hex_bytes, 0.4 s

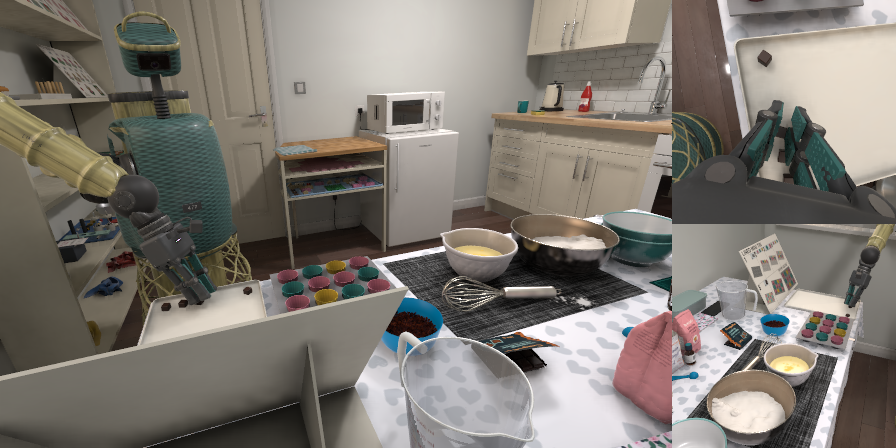R -310 389 634, 41 91 -6, -15 1 -99, 15. Base. Camera 424, -2 37 93, 100 5 0

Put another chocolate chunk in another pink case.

8507F7773800800800E5E800800800
